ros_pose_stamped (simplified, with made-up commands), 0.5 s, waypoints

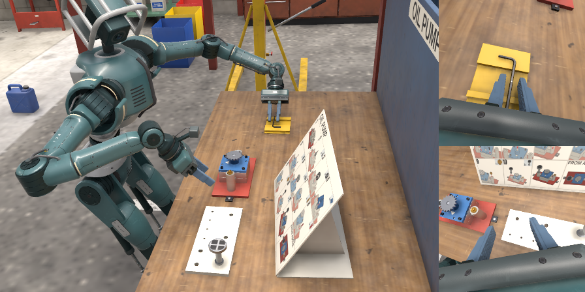R 410 -351 1027, 58 27 -77, 43 -90 1, 62. L 556 269 884, -2 -70 -71, -100 3 -1, 22. Base. Camera 680 -1374 1743, -18 84 -51, 98 17 -8
right_pose: {position: {x: 0.4104, y: -0.3507, z: 1.0274}, orientation: {x: -0.917, y: -0.207, z: -0.333, w: 0.072}}
right_gripper: {position: 0.0619}
left_pose: {position: {x: 0.5561, y: 0.2685, z: 0.8842}, orientation: {x: 0.643, y: -0.665, z: 0.267, w: 0.272}}
left_gripper: {position: 0.0224}
base: {forward: 0.0000, left: 0.0000, turn_left: 0.000}

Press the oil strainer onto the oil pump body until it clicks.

right_pose: {position: {x: 0.4355, y: -0.4377, z: 1.0074}, orientation: {x: -0.927, y: -0.107, z: -0.357, w: 0.039}}
right_gripper: {position: 0.0718}
left_pose: {position: {x: 0.5544, y: 0.2784, z: 0.9742}, orientation: {x: 0.640, y: -0.668, z: 0.267, w: 0.272}}
base: {forward: 0.0005, left: 0.0002, turn_left: 0.000}
